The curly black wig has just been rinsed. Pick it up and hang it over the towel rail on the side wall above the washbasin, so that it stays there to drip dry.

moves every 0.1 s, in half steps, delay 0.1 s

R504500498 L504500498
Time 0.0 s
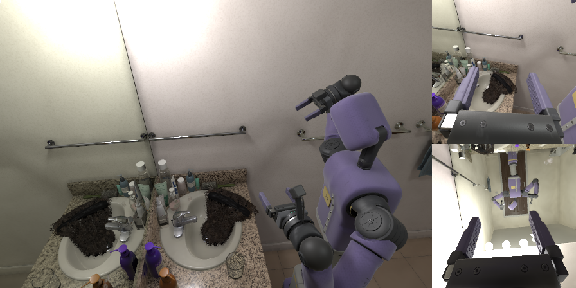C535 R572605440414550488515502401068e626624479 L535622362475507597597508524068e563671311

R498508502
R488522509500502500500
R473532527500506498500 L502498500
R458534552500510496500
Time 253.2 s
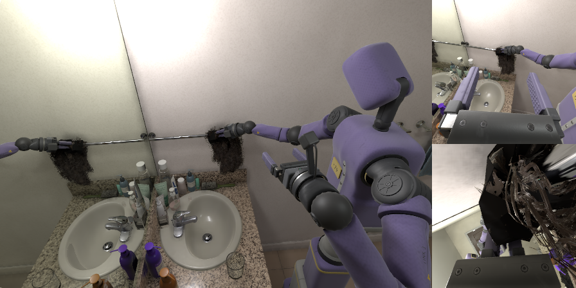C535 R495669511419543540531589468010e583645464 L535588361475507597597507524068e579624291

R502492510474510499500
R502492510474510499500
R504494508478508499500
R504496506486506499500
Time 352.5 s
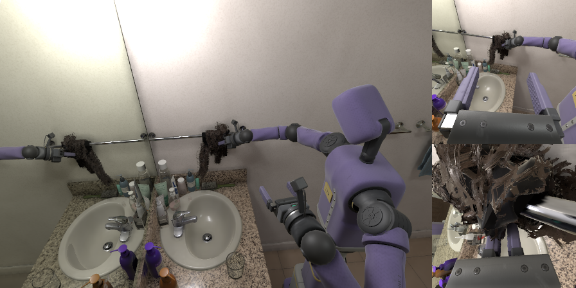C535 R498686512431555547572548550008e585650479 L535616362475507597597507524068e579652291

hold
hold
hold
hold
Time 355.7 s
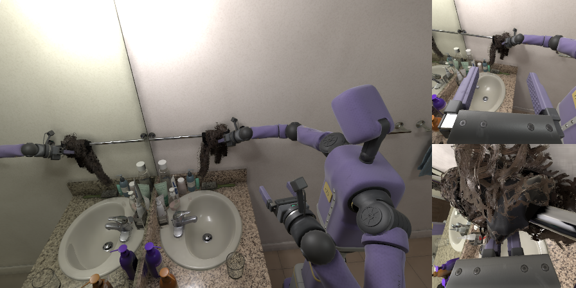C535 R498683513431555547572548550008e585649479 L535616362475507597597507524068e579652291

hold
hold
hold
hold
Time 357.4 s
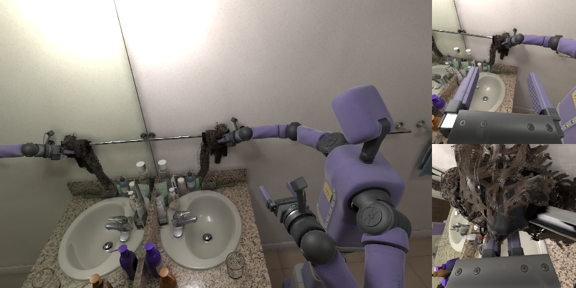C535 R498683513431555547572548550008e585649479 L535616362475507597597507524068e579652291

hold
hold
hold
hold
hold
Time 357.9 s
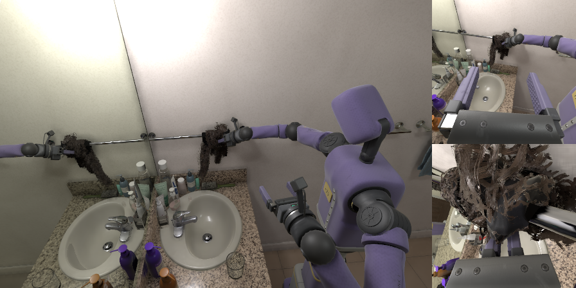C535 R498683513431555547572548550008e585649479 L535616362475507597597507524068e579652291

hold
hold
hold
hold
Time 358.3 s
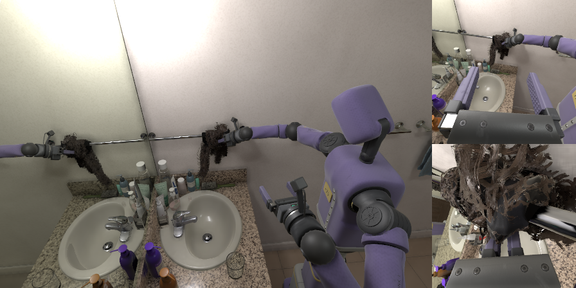C535 R498683513431555547572548550008e585649479 L535616362475507597597507524068e579652291

hold
hold
hold
hold
hold
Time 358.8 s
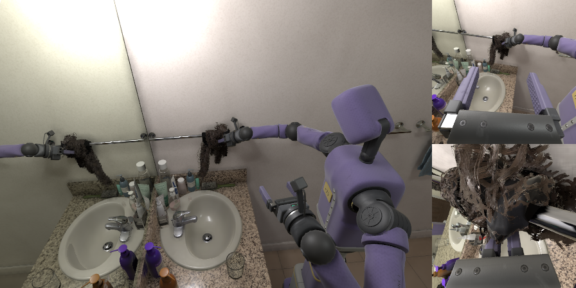C535 R498683513431555547572548550008e585649479 L535616362475507597597507524068e579652291

hold
hold
hold
R504492500496502502500
R504486500492506506500
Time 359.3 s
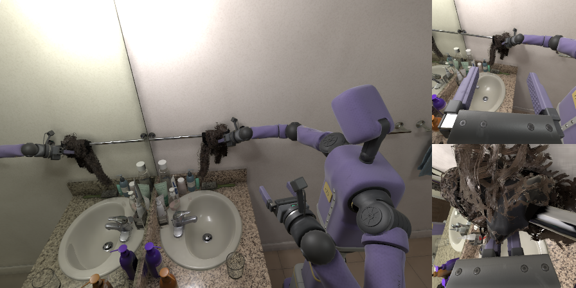C535 R498683513431555547572548549008e585649479 L535616362475507597597507524068e579652291

R504484500488510509500
R504482500486512509500
R502482500486510509500
R502484500490508508500
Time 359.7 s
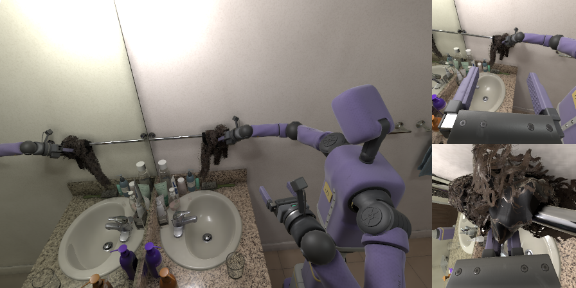C535 R498680513431555547573556540008e586648479 L535616362475507597597507524068e579652291

R504490502494506506500
R504494504
hold
hold
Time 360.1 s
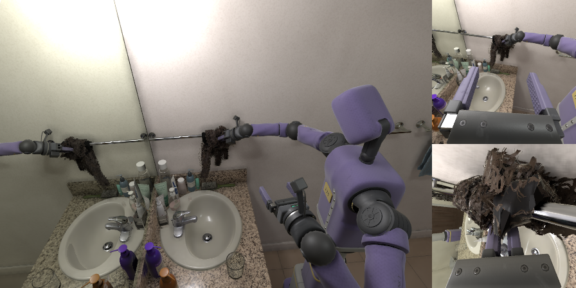C535 R498679512431555547572560535008e586648480 L535616361475507597597507524068e579652291

hold
hold
hold
hold
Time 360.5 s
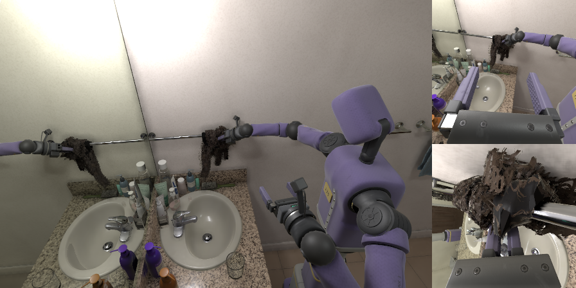C535 R498679512431555547572560535008e586648480 L535616361475507597597507524068e579652291

hold
hold
hold
hold
hold
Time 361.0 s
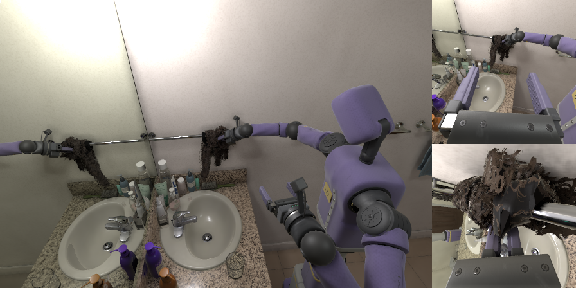C535 R498679512431555547572560535008e586648480 L535616361475507597597507524068e579652291

hold
hold
hold
hold
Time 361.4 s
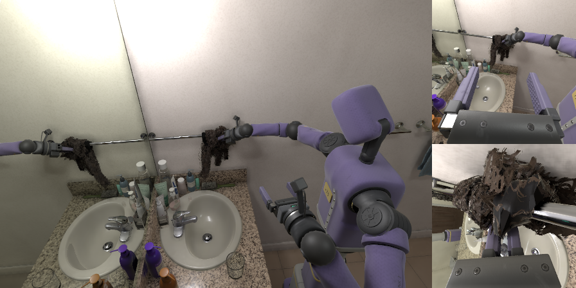C535 R498679512431555547572560535008e586648480 L535616361475507597597507524068e579652291

hold
hold
hold
hold
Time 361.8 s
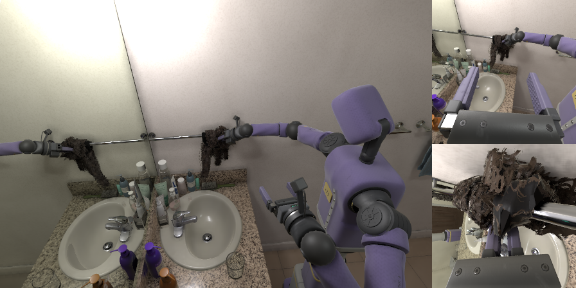C535 R498679512431555547572560535008e586648480 L535616361475507597597507524068e579652291

hold
hold
hold
hold
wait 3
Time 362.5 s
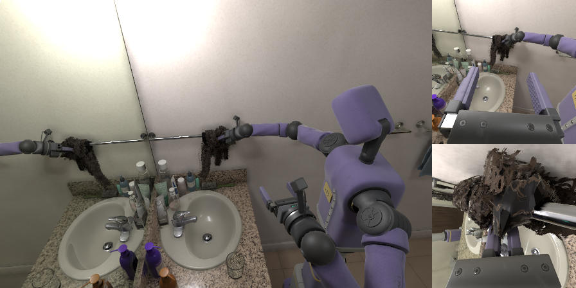C535 R498679512431555547572560535008e586648480 L535616361475507597597507524068e579652291

hold
hold
hold
hold
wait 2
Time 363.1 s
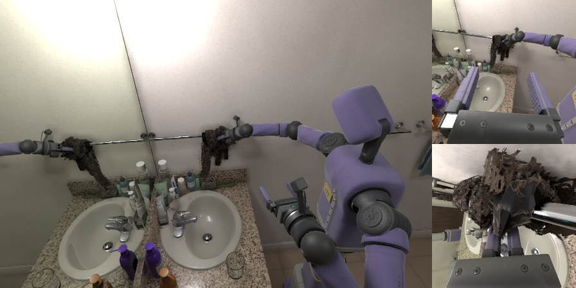C535 R498679512431555547572560535008e586648480 L535616361475507597597507524068e579652291

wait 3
R504504504504498498500
R504512502508494496500
R504520500510494494500
R502524500510494494500
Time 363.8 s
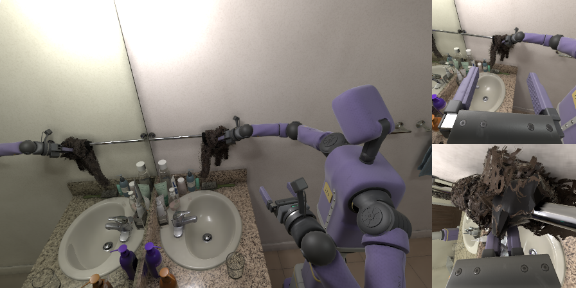C535 R498680512431555547572558539008e586648479 L535616361475507597597507524068e579652291

R502524498510492494500
R504520496510492494500
R504514496508494494500
R502506498506494496500
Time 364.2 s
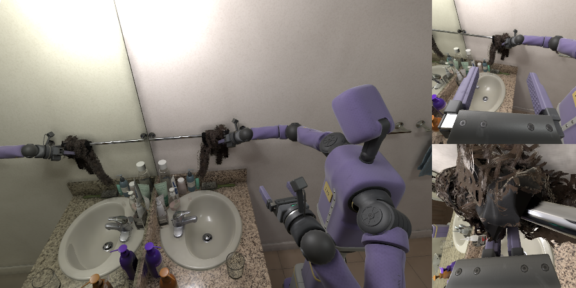C535 R498685513431555547572551547008e585650479 L535616362475507597597507524068e579652291

R502496500504496498500
R504490500
R502490500
hold
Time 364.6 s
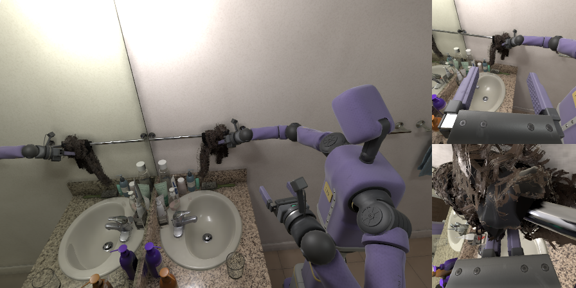C535 R498685513431555547572548550008e585650479 L535616362475507597597507524068e579652291

hold
hold
hold
hold
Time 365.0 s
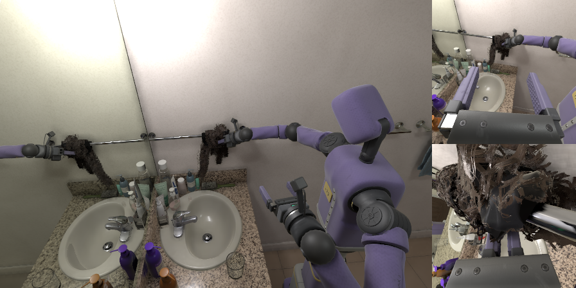C535 R498684513431555547572548550008e585650479 L535616362475507597597507524068e579652291

R504498498
hold
hold
hold
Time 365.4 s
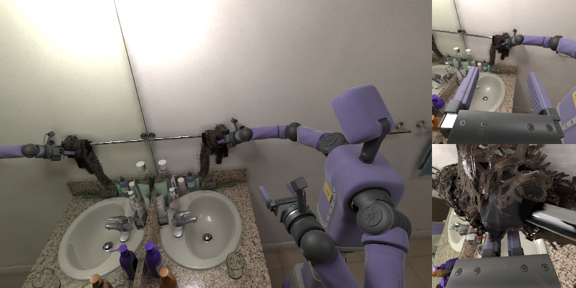C535 R498684513431555547572548550008e585650479 L535616362475507597597507524068e579652291

hold
hold
hold
hold
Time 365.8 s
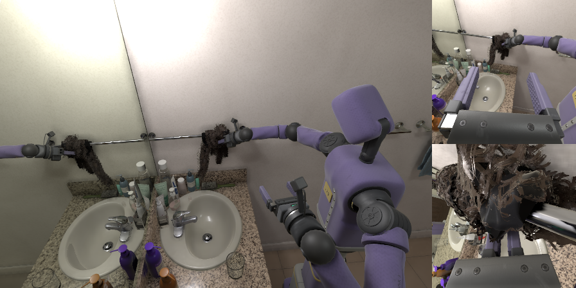C535 R498684513431555547572548550008e585650479 L535616362475507597597507524068e579652291

hold
hold
hold
hold
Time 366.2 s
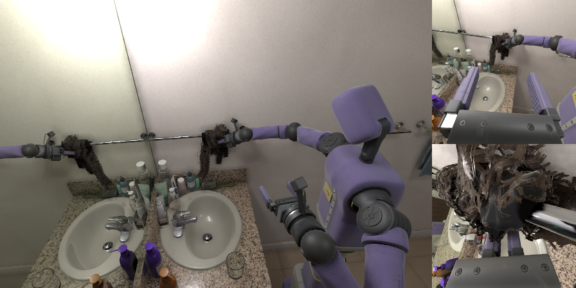C535 R498684513431555547572548550008e585650479 L535616362475507597597507524068e579652291

hold
hold
hold
hold
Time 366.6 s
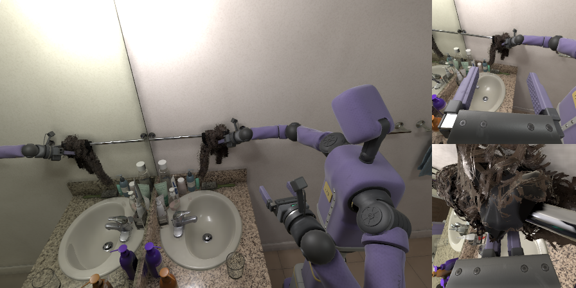C535 R498684513431555547572548550008e585650479 L535616362475507597597507524068e579652291

hold
hold
hold
hold
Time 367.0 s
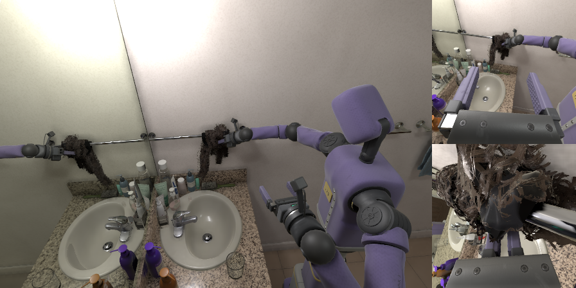C535 R498684513431555547572548550008e585650479 L535616362475507597597507524068e579652291

hold
hold
hold
hold
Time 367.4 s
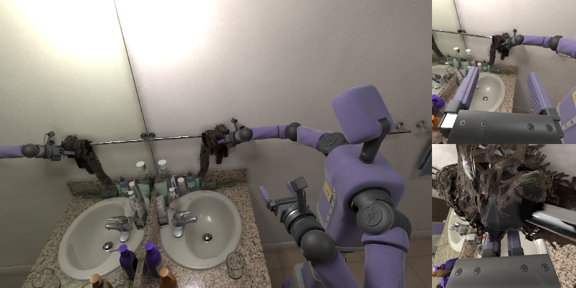C535 R498684513431555547572548550008e585650479 L535616362475507597597507524068e579652291

hold
hold
hold
hold
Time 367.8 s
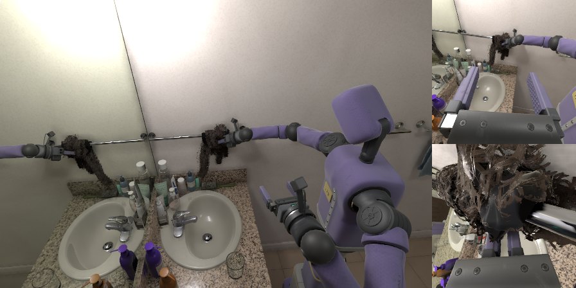C535 R498684513431555547572548550008e585650479 L535616362475507597597507524068e579652291

hold
hold
hold
hold
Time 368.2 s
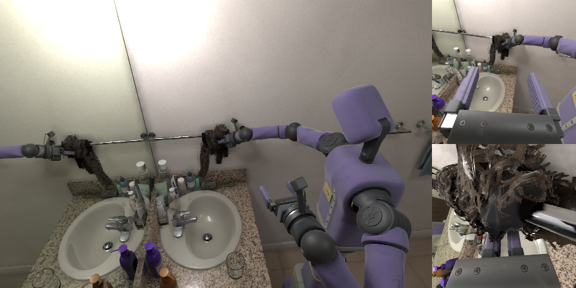C535 R498684513431555547572548550008e585650479 L535616362475507597597507524068e579652291

hold
hold
hold
hold
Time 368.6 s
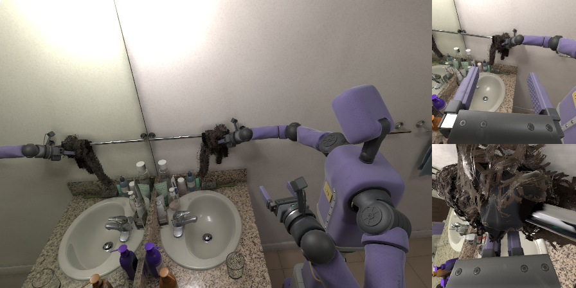C535 R498684513431555547572548550008e585650479 L535616362475507597597507524068e579652291

hold
hold
R504498498500500500516
hold
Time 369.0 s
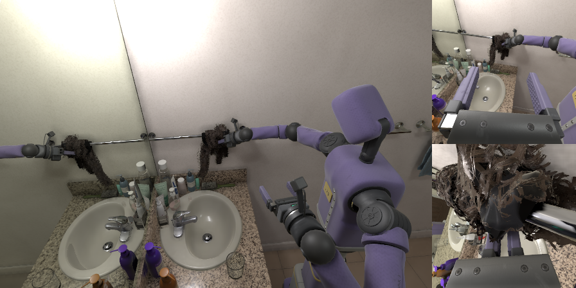C535 R498684513431555547572548550008e585650479 L535616362475507597597507524068e579652291

hold
hold
hold
hold
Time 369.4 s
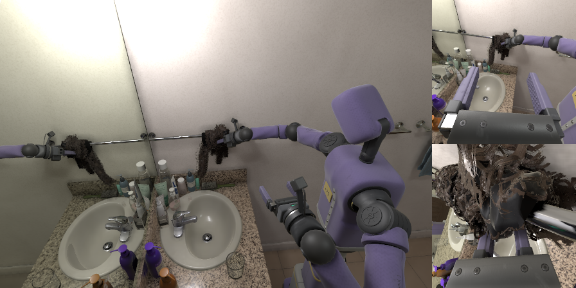C535 R498684513431555547572548550024e585650479 L535616362475507597597507524068e579652291

hold
hold
hold
hold
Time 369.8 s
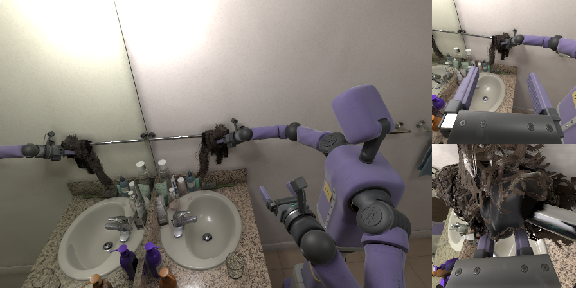C535 R498684513431555547572548550024e585650479 L535616362475507597597507524068e579652291

hold
hold
hold
hold
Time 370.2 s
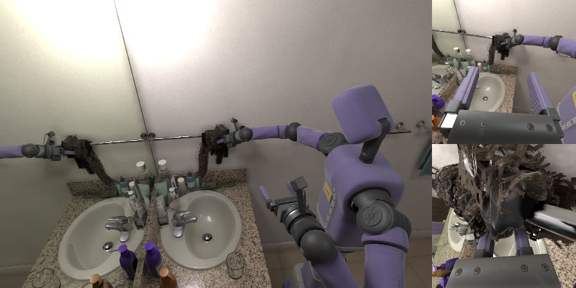C535 R498684513431555547572548550024e585650479 L535616362475507597597507524068e579652291

hold
hold
hold
hold
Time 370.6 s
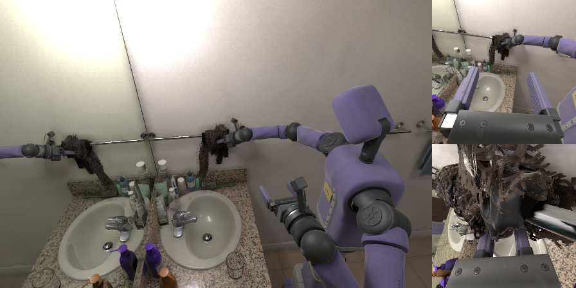C535 R498684513431555547572548550024e585650479 L535616362475507597597507524068e579652291

hold
hold
hold
hold
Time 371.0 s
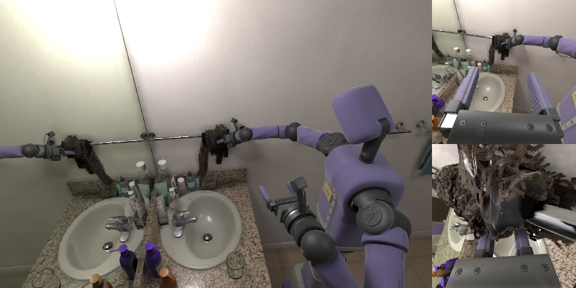C535 R498684513431555547572548550024e585650479 L535616362475507597597507524068e579652291

hold
hold
hold
hold
hold
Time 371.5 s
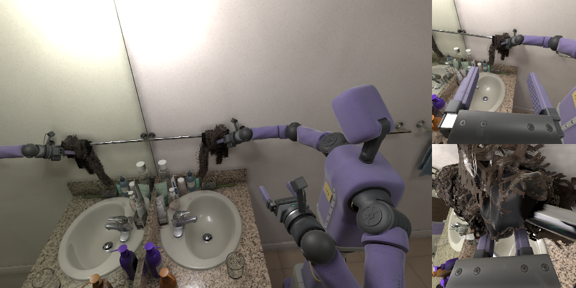C535 R498684513431555547572548550024e585650479 L535616362475507597597507524068e579652291

hold
hold
R508496494500500500506
R512494489500500500511
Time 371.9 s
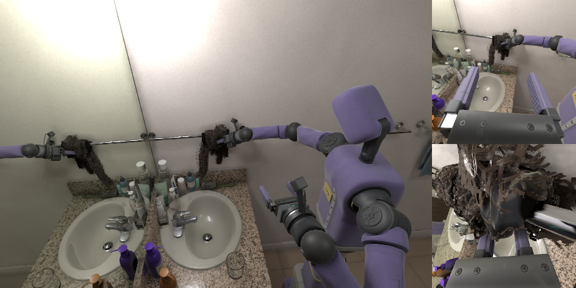C535 R498684513431555547572548550024e585650479 L535616362475507597597507524068e579652291

R512494489
R511494487
R515492485
R519490483500500500504
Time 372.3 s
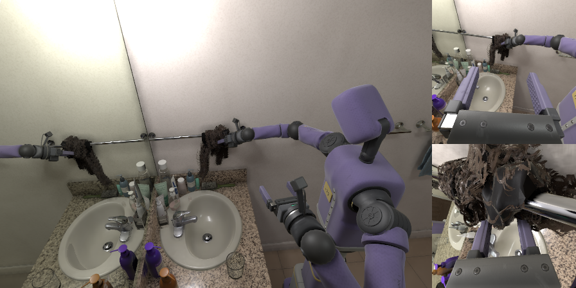C535 R500683511431555547572548550035e588649480 L535616362475507597597507524068e579652291

R521490481
R521490479500500500503
R521490475498500500500
R522492467494500500511
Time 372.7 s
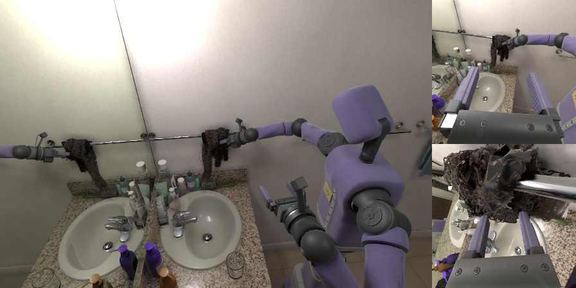C535 R504681507431555547572548550042e592646482 L535616362475507597597507524068e579652291

R525494445484498503500
R532494422476494505511
R536494410472494505500
R536494408470494505505
